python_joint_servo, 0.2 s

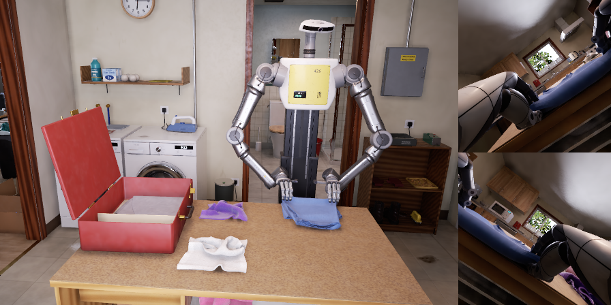R joints 13 29 -87 74 -79 -75 133, 443 -103 25, 74 5 -67, 66 5 75, 10, tips 17 38 133, 25 64 134, 6 66 134, -11 63 132. L joints 15 30 -91 75 -75 -78 134, 442 109 24, 74 -5 -67, -67 5 -74, 12, tips 17 -38 133, 25 -64 135, 6 -68 135, -12 -63 132. Torso joints 933. Base. Camera 2144 -264 729, -96 -8 -27, -9 100 1
right.servo_j([0.224, 0.507, -1.516, 1.296, -1.374, -1.309, 2.326])
right.gripper.move(0.010)
right.move_thumb(0.017, 0.038, 0.133)
right.move_index(0.025, 0.064, 0.134)
right.move_middle(0.006, 0.066, 0.134)
right.move_ring(-0.011, 0.063, 0.132)
left.servo_j([0.268, 0.523, -1.595, 1.308, -1.313, -1.355, 2.336])
left.gripper.move(0.012)
left.move_thumb(0.017, -0.038, 0.133)
left.move_index(0.025, -0.064, 0.135)
left.move_middle(0.006, -0.068, 0.135)
left.move_ring(-0.012, -0.063, 0.132)
torso.move(0.933)
base.move(0.000, 0.000, 0.000)

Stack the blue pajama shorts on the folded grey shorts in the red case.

right.gripper.move(0.012)
right.move_thumb(0.016, 0.036, 0.134)
right.move_index(0.024, 0.063, 0.135)
right.move_middle(0.006, 0.065, 0.134)
right.move_ring(-0.011, 0.061, 0.132)
left.gripper.move(0.013)
left.move_thumb(0.015, -0.036, 0.133)
left.move_index(0.025, -0.063, 0.135)
left.move_middle(0.006, -0.067, 0.134)
left.move_ring(-0.012, -0.062, 0.131)
